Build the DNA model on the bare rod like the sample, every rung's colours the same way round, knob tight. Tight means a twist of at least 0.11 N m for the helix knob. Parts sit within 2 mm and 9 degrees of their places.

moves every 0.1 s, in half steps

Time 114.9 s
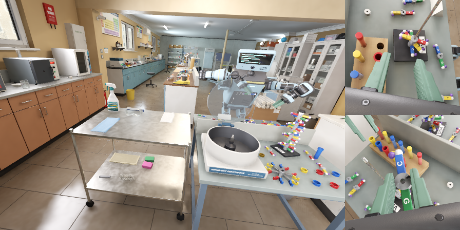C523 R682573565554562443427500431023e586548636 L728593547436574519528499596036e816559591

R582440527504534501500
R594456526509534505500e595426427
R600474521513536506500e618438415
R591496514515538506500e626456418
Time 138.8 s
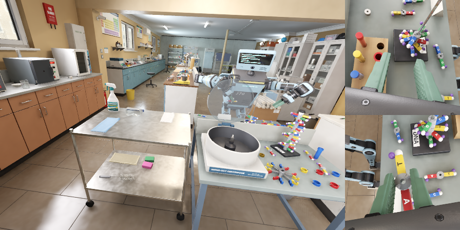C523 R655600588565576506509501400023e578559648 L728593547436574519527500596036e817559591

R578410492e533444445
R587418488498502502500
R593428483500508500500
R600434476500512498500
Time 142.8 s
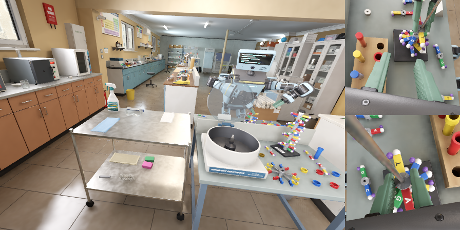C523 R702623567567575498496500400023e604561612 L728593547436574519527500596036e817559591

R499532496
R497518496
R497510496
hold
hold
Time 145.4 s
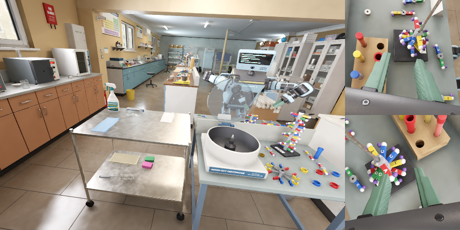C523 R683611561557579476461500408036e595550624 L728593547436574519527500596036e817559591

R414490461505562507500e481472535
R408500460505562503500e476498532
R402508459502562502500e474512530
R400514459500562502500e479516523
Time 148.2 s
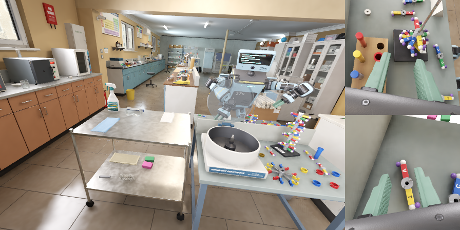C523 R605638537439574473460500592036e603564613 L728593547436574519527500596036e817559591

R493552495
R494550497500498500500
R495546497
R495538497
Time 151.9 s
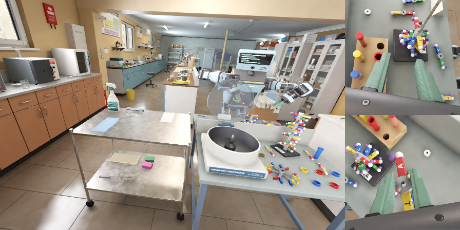C523 R658592559543582462434500425023e584549639 L728593547436574519527500596036e817559591

R561450534497434494500
R559450534497436492500e522494467
R559450534497436492500e527492462
R559452536497434492500e534490455
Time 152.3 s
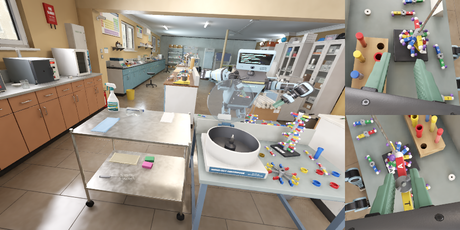C523 R673580567561579488482500402023e589548632 L728593547436574519527500596036e817559591

R559458534499434492500
R559458530501434494500
R558464526501438496500
R558470522501440496500
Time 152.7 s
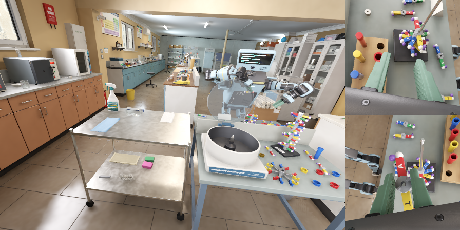C523 R685571574563576519529500404023e600547620 L728593547436574519527500596036e817559591

R555480517501448496500
R551492507500462498500
R534500501500478500500
R514502500500490500500
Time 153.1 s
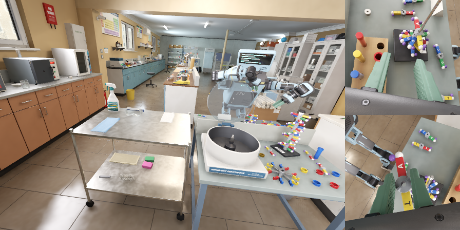C523 R696569577555574538556500417023e612547610 L728593547436574519527500596036e817559591

Re502492502
hold
R500500500
hold
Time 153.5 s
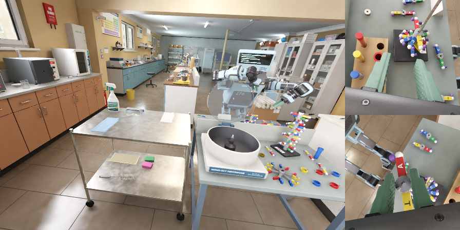C523 R696569577555574538557500418023e613546610 L728593547436574519527500596036e817559591

R507500491
R517500479500502500500
R524502470
R526504468
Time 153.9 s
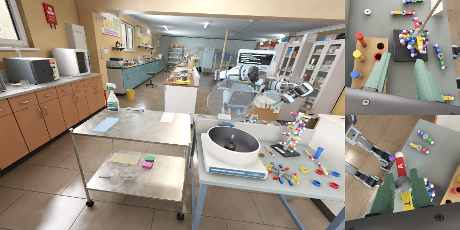C523 R698569574555574538556500417023e617546607 L728593547436574519527500596036e817559591

R523506473
R518506481
R511508488
R503508495
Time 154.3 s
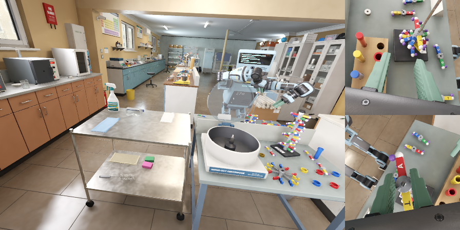C523 R703570569555574538556500417023e622546605 L728593547436574519527500596036e817559591

R500508500
R500510500
R500514500
R500516500
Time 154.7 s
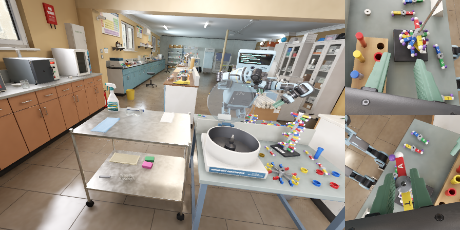C523 R703572568555574537556500417023e622548604 L728593547436574519527500596036e817559591

R500512500
hold
hold
R498504500
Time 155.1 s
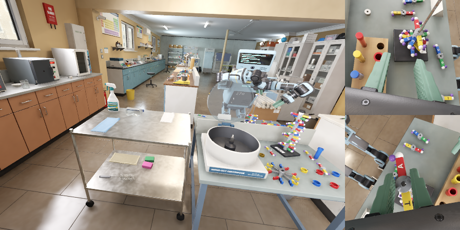C523 R703574568555574537556500417023e621548604 L728593547436574519527500596036e817559591

R498526500500502500500
R498554498
R498584498e489534495
R500604498
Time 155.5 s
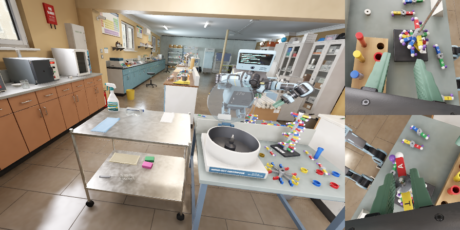C523 R703585568556574537556500417023e619553604 L728593547436574519527500596036e817559591

R500610498
R500612498
R500606498
R498600498e501542496
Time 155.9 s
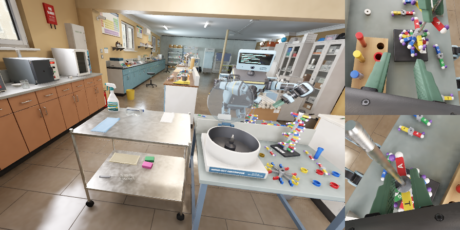C523 R703608568556574537556500417023e618565603 L728593547436574519527500596036e817559591

R498580498
R500554498498500502500
R500536498
R500524498
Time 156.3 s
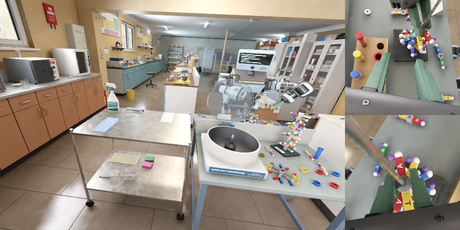C523 R703621569555575537556500417023e618571603 L728593547436574519527500596036e817559591

hold
R498508498
hold
hold
R500500498500500500500
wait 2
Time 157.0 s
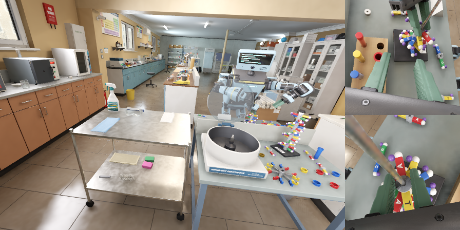C523 R703622569555574538556500417023e618571603 L728593547436574519527500596036e817559591

hold
R500500500500500500500
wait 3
R500500500500500500513
hold
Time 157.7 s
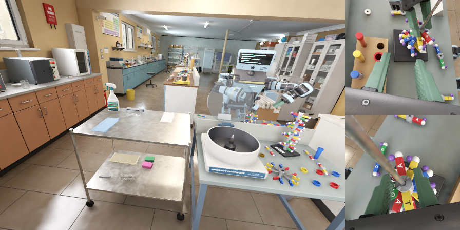C523 R703622569555574538556500417032e618571603 L728593547436574519527500596036e817559591

hold
hold
R498496498 L499502504500498500500
R486480490498502500500 L495512521500486502500
R474462483 L489526540501474504500
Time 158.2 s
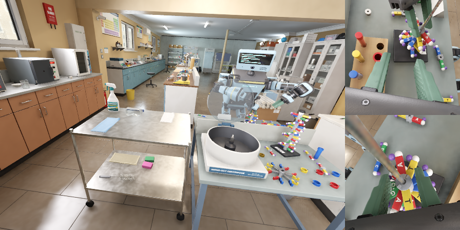C523 R702621568555574538556500417036e618571603 L727593547435574517526500597036e819559592

R470456488 L486536560500466502500
R467460494502502498500 L484542573500462502500
R453464510503504495500 L483548585500466500500
R437470527505506493500 L482554591501474496500e523478519
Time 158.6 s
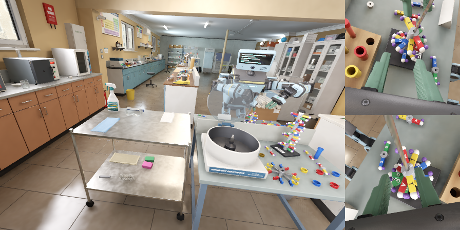C523 R694612567557573536554500416036e612567606 L724603563432573498498500600036e829558599

R421470541505508491500 L478562594501484496500e501476506
R410472551505510491500 L476568592501490496500e491488495
R415482558505508493500 L477572586e482504486
R425490561505508493500 L476572576e477522479
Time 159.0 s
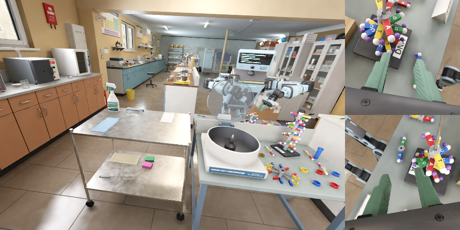C523 R676606576564569535548499412036e595567620 L719617582434575493489500599036e828556599

R432502562507510489500e460504544 L477574568502498500500e475544477
R439504557508514483500e441514585 L477564556500498502500e477560481
R452506551508514483500 L481558541e486562486
R463504539506510487500 L486548530e486552490
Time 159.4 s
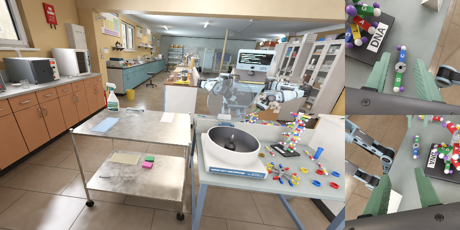C523 R664607587572561532541500409036e582570638 L715630594434575493488499599036e824567594

R484500516 L494524513e491524495
R495502505
hold
hold
